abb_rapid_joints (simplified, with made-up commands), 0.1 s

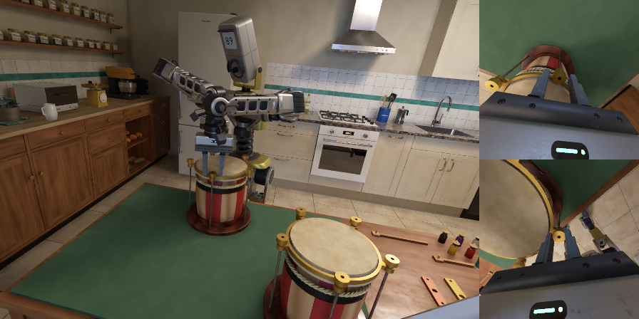R joints 118 10 -106 98 116 -77 98, 381 18 246, 0 0 -100, -30 -95 0, 22. L joints 106 16 -106 58 109 -89 66, 567 122 243, 0 0 -100, 45 -89 0, 37. Torso joints 476. Base. Camera 1212 463 572, -87 -34 -36, -40 91 8
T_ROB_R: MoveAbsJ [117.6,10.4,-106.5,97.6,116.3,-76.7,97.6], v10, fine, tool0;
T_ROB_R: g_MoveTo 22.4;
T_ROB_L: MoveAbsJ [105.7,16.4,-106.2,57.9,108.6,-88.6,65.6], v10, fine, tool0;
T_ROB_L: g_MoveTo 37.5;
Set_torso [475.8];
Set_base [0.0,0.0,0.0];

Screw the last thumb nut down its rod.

T_ROB_R: MoveAbsJ [121.0,9.4,-110.3,97.3,119.9,-73.6,125.9], v200, fine, tool0;
T_ROB_R: g_MoveTo 0.0;
T_ROB_L: MoveAbsJ [106.9,15.7,-108.7,57.3,111.0,-87.7,91.0], v100, fine, tool0;
